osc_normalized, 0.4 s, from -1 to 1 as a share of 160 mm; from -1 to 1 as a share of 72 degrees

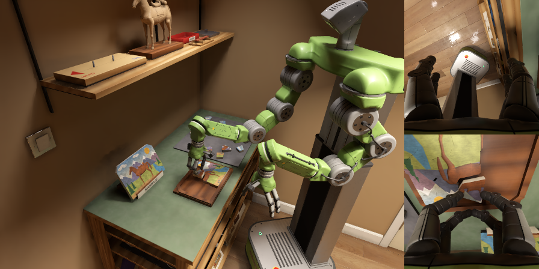R 578 -111 876, 4 -4 -100, 64 77 0, 29, tips 19 -22 147, 18 24 147, -18 6 141, -18 -6 141. L 357 181 908, 0 0 -100, 49 -87 0, 126, tips 18 74 147, 18 -74 147, -18 -74 147, -18 74 147. Base. Camera 729 864 1680, -15 -84 -52, -98 17 1

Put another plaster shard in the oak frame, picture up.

[0.001, 0.004, -0.026, 0.000, 0.000, 0.000, 0.77, 0.000, 0.000, 0.000, 0.000, 0.000, 0.000, 0.000, 0.000, 0.000, 0.000, 0.000, 0.000, 0.000, 0.000, 0.000, 0.000, 0.000, 0.000, -1.00, 0.000, 0.000, 0.000, 0.000, 0.000, 0.000, 0.000, 0.000, 0.000, 0.000, 0.000, 0.000, 0.000, 0.000, 0.000]
